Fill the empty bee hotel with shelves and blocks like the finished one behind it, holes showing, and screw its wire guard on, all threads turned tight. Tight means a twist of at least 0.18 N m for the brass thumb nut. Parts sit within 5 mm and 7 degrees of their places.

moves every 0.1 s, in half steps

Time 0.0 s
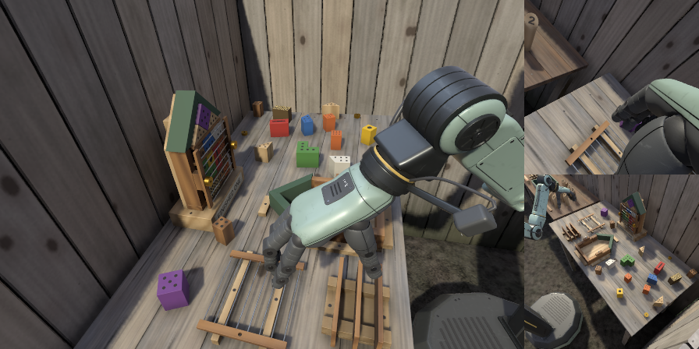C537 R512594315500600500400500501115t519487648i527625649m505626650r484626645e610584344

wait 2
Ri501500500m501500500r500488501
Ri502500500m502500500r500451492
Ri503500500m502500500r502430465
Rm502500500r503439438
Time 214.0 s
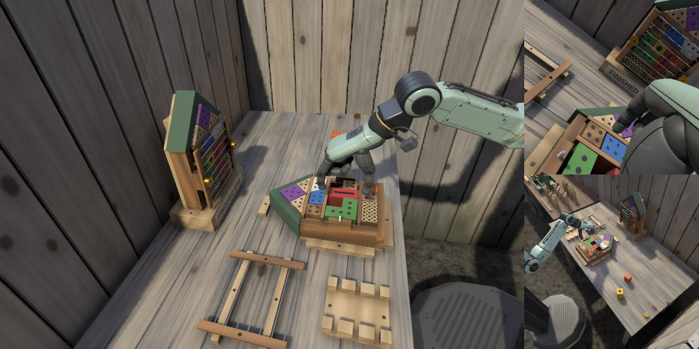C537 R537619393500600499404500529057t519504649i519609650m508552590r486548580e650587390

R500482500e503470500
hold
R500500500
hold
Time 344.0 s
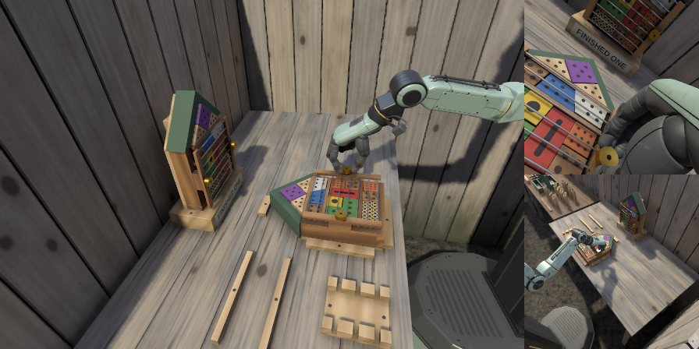C537 R548631427501600500405501532019t520537648i531574649m507575649r487552567e663584418

R500498500502560501500
R500498500501564498500
R498500499501568498500
R498500499503572500500
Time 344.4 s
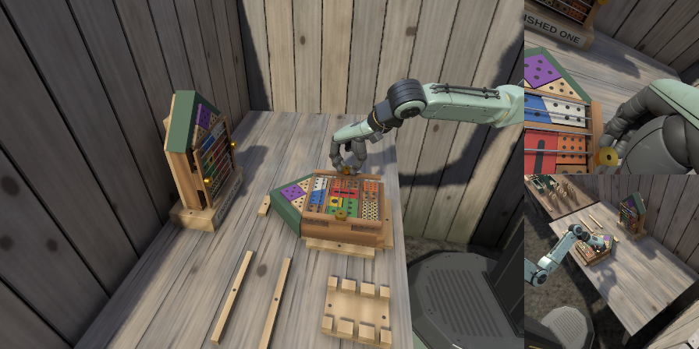C537 R548631427501600500436500577019t520537648i531574649m507575649r487552567e656583416

R500498500503576500500
R500498500501580498500
R500498500501584498500
R500498500501574498500t501506499i499497499m500497499
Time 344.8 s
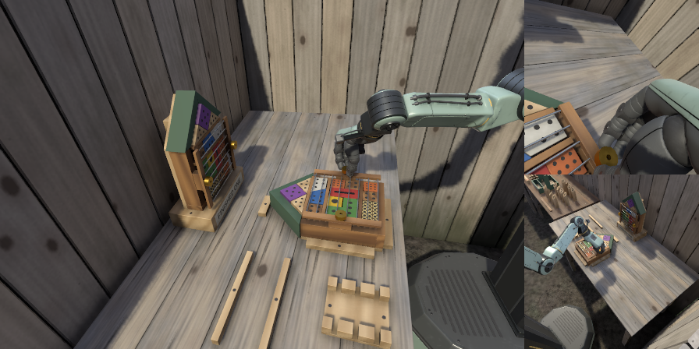C537 R548631427500600501491499600019t520536648i531574649m507574649r487552567e640578412

R500498500501548498500t500501500i500499500m500499500
R500496500500508500500t500499500i500501500m500501500
R500492500498460499500
R500490500498428499500t500499500i500501500m500501500
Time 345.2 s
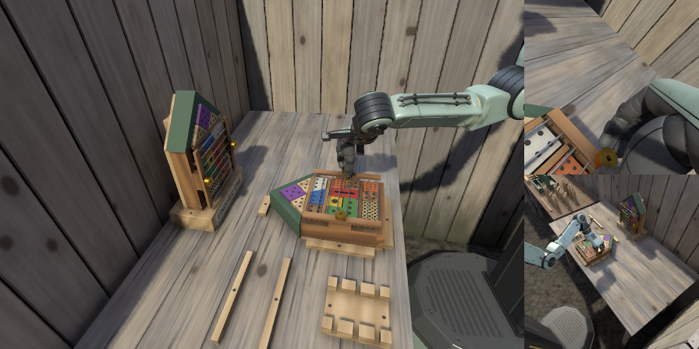C537 R548630427501600501505499600022t520535649i531575650m507576650r487552567e637577411

R503494500500420500500i500501500m500501500
R503498500500418500500t500496500i500505500m500505500
R500500500500422500500m500504500
R500500500499426502500i500504500m500503500r500500501
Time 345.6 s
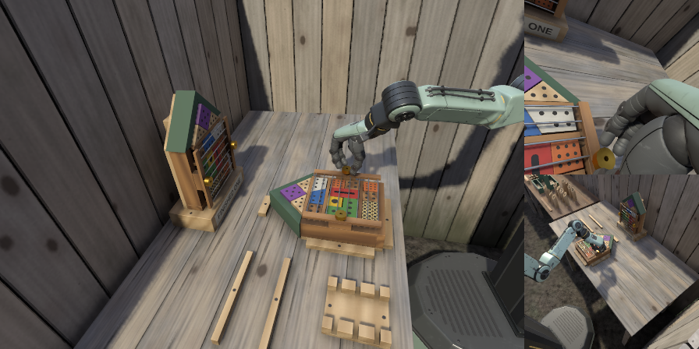C537 R548629427502600501448500585027t520533649i531579650m507579650r487552567e653582415

R500500500499430502500m500502500r500498505
R502500501499436502500r500499506
R502500501499438502500m501502500r500499506
R500500500499440502500r500499506
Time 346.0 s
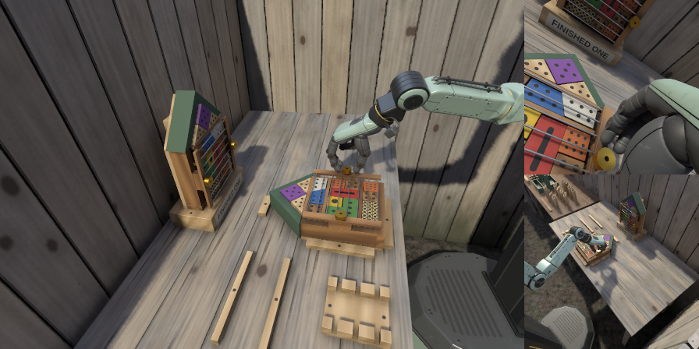C537 R548629427501600501413501549032t520531649i531581650m507581650r487551573e662584418

R500500500499442502500r500498505
R499500502499442502500r500498504
R499500502498442499500i500501500r500499503
R500498500498442499500
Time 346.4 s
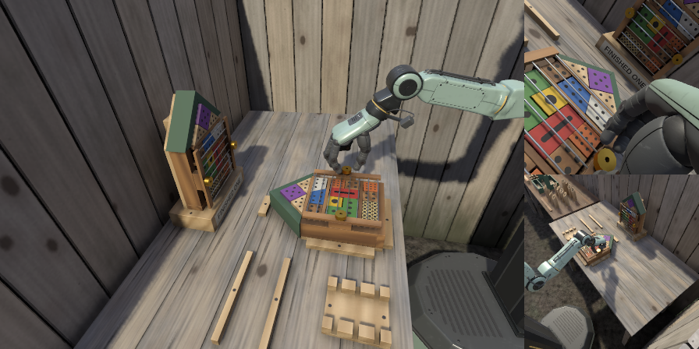C537 R548629427501600501400501501032t520531649i531582650m508582650r487548579e662584420

R500498500500442500500
R502500501500440500500
R500500500498438499500
R500500500498434499500
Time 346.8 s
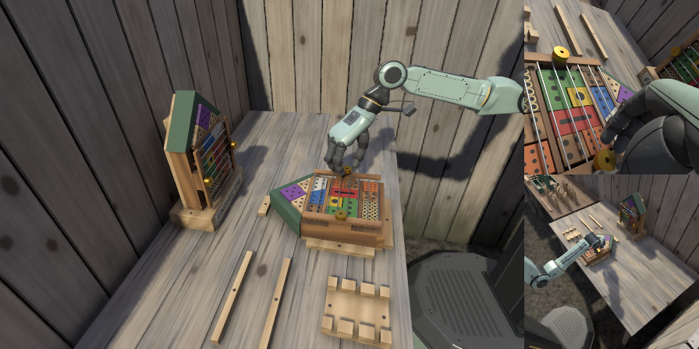C537 R548629427501600501410501456033t520531649i531582650m508582650r487548580e655583423

R499500502498428499500
R499500502498424499500
R499500502500420497500
R500502500500416497500t500501500i500499500m500499500
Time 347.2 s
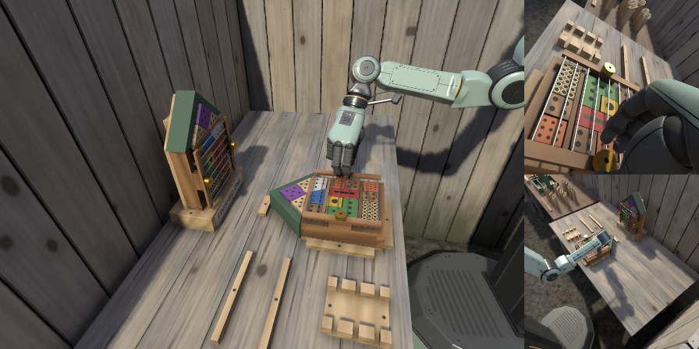C537 R548629427500600501448501414033t520531649i531582650m508582650r487548580e641578429

R500504500500414497500t500504500i500496500m500495500
R500508500500412497500t500508500i500492500m500492500
R500508500500436497500t499504500i500490500m500495500
R501502498500472497500t499499500i500495500m500495500
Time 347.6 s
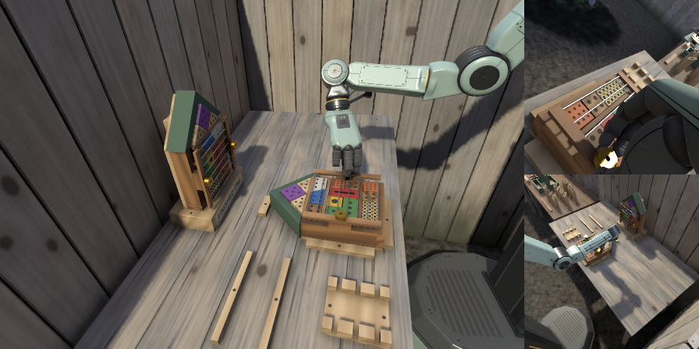C537 R548631427500600500505500400022t520534649i531575650m508576650r487548580e623570433

Rt499501500i499500500m500499500
Rt500507498i499499499m500498499r500500499
Rt501512497i499497498m500497498r500500496
R500502500500524500500t501508498i500498499m500498499
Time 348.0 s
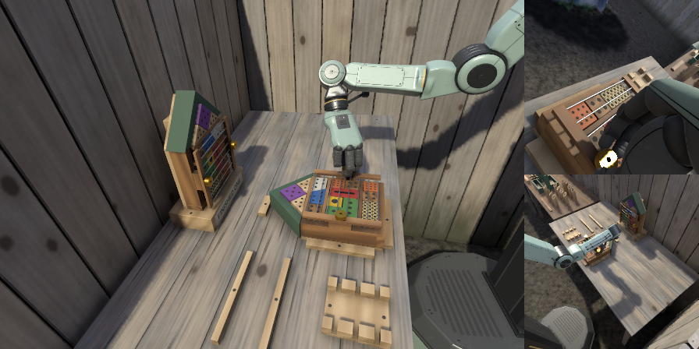C537 R548631427501600501508500400021t520534649i530574649m508574649r487548579e622569433

R500502500500562500500t500508498i500498499m500497499r500500496
R501502498502586501500t500510498i500497500m499496499r500500497
R501502498502590501500t501511497i499496499r500500497
R501502498502586501500t502512497m499495498r500500497
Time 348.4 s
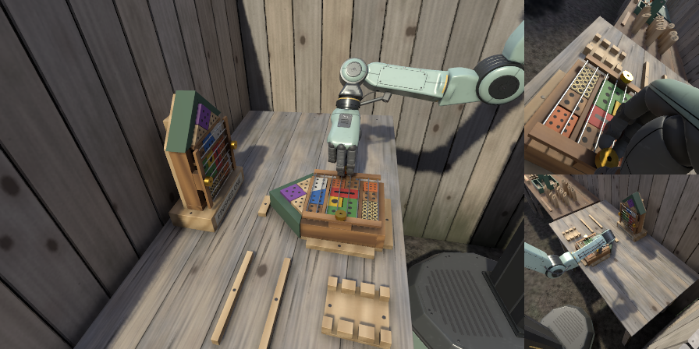C537 R548631427501600501454501411020t519535648i531573649m508575650r487548574e638577430

R500502500502584501500t502513497i499495499m500494498r500501497
R500502500502580501500t502512497r500501497
R501502498500574503500r500501497
R501502498500570503500
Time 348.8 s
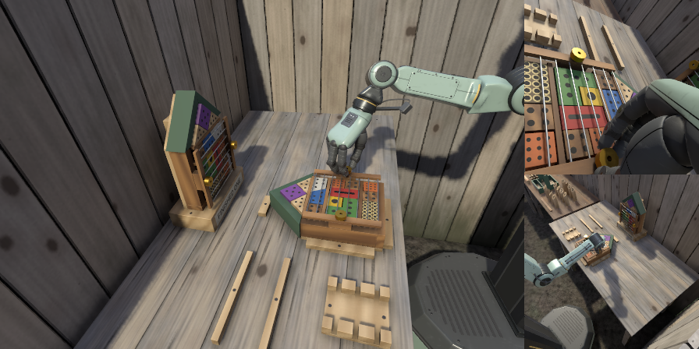C537 R548631427501600500415501447019t519536648i530573650m508575649r487549571e654582423

R500502500502564501500r500501498
R500502500502560501500
R500502500502560501500
R500502500502558501500t503512497r500501499
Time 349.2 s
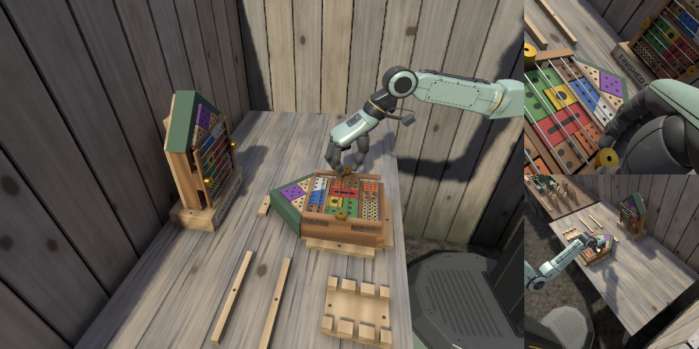C537 R548631427501600500400501498019t519536648i530573650m508575650r487550568e662584420

R500502500503556500500
R500502500501556498500
R500502500500556500500
R501502498502558501500
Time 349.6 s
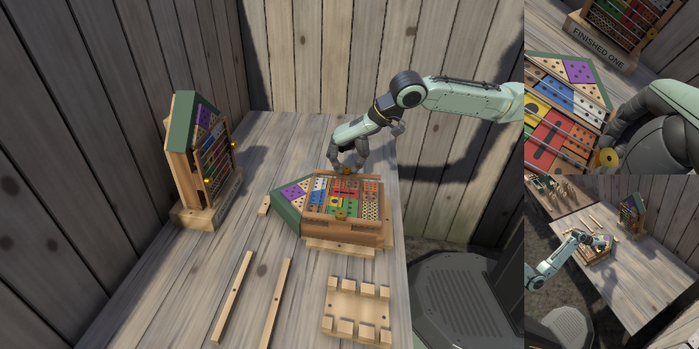C537 R548631427501600500408501540019t519536648i530573650m508575650r487551568e663584418

R503502500503562500500
R502502501501566498500
R500502500500570500500
R500502500500574500500
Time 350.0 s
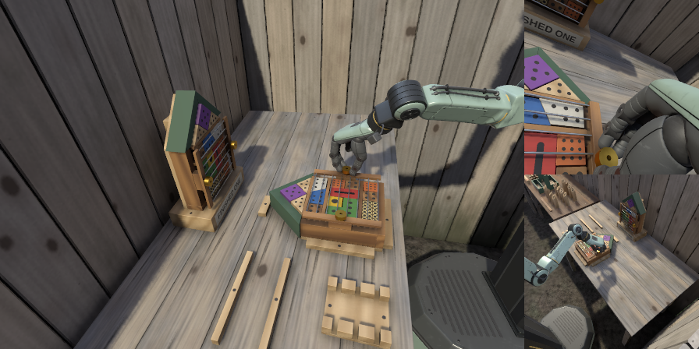C537 R548631427500600501438499579019t520536648i530574650m508575650r487551568e655583416

R500502500501578498500
R500502500500582497500
R500502500498584499500t500510498
R501500498501568498500t500505499i500497499m500497499
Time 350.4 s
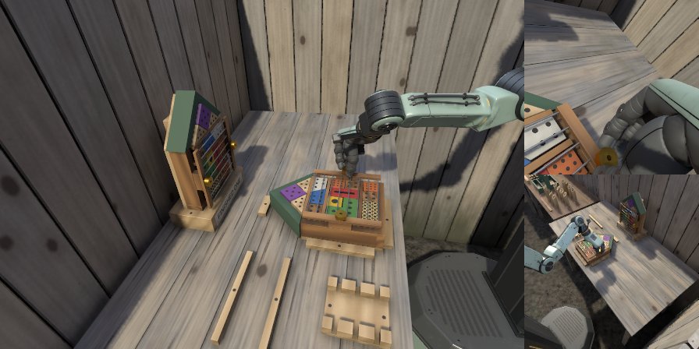C537 R548631427500600500495500600019t520536648i530574650m508575650r487551568e638578412

R501500498501542498500t500499500i500501500m500501500
R502498501498494499500
R502492501498444499500
R503490500500420500500t500499500i500501500m500501500
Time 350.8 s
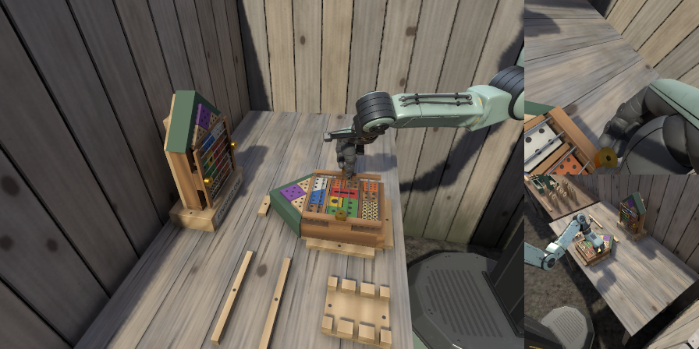C537 R548630427501600500494500600023t520534649i531576650m508576650r487551568e638578412

R501494498500414500500t500498500i500502500m500502500
R498498499499416502500t500495500i500505500m500506500r500499502
R497498500499422502500t500496500i499506499r500498506
R499498502499428502500i500505500m500504500r500499506
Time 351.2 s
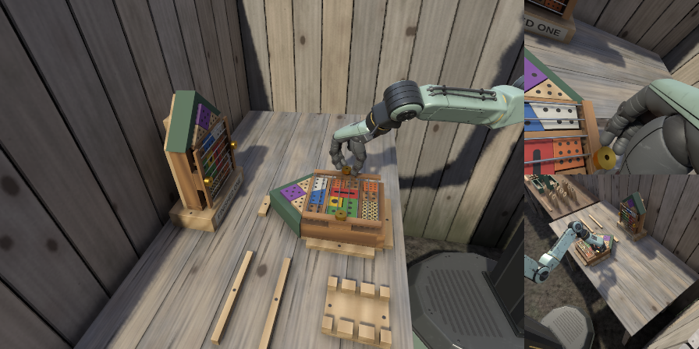C537 R548630427502600500443501582029t520531649i531580650m508579650r487551569e654583416

R500498500499432502500t499500500i500502500r500499507
R500498500500434503500i500499500r500499506
R500496500500438503500i500499500r500499505
R497496500499440502500
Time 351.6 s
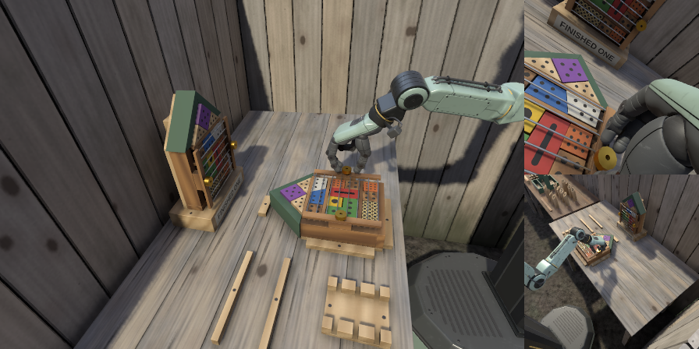C537 R548630427502600501408501539033t519530649i530582650m508582650r487549578e662584418

R497498500499442502500r500500502
R499500502499442502500
R499498502499442502500
R499498502497442500500
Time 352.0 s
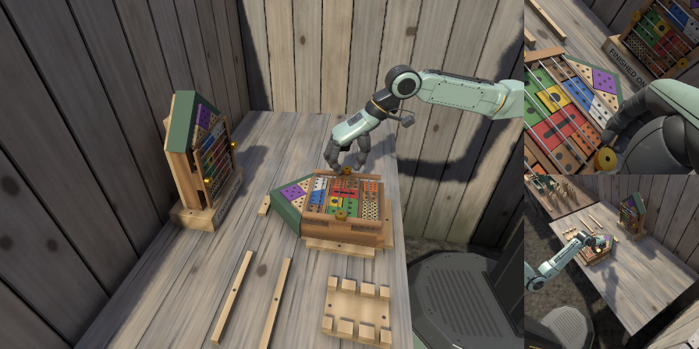C537 R548630427501600501400501495033t519530649i531582650m508582650r487549580e662584420

R500500500498442499500
R500500500500440500500
R499498502500436500500
R499500502498432499500
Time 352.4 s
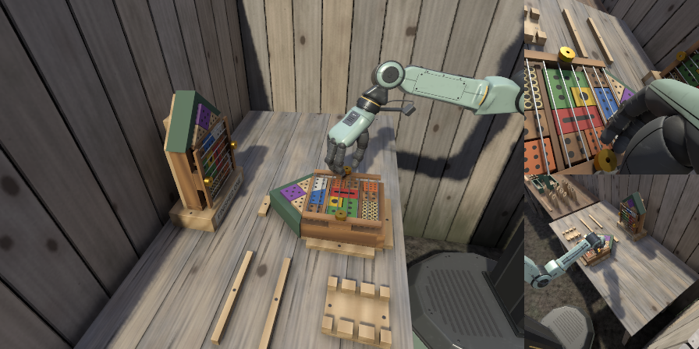C537 R548630427500600501413501451033t519530649i531582650m508582650r487549580e654583423

R500500500498428499500
R500500500498422499500
R499500502500418497500
R499502502500414497500t500503500i500496500m500497500
